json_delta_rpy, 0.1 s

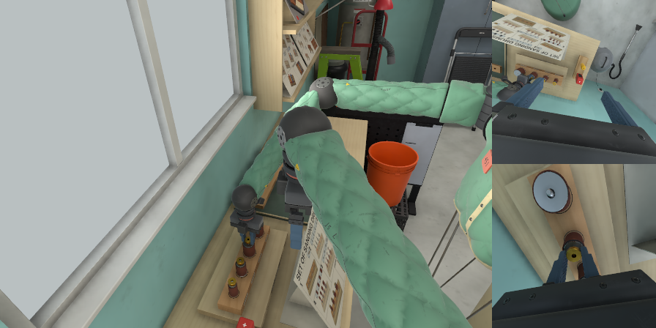R 829 42 149, 0 1 -100, -99 17 0, 26. L 619 319 582, 0 0 -100, 0 100 0, 110. Base. Camera 581 770 1058, 25 -77 -59, -96 -26 -6

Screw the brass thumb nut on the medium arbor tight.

{"right": {"rotation": {"roll": 0.1, "pitch": 0.0, "yaw": -0.3}, "grip": 0.34}}
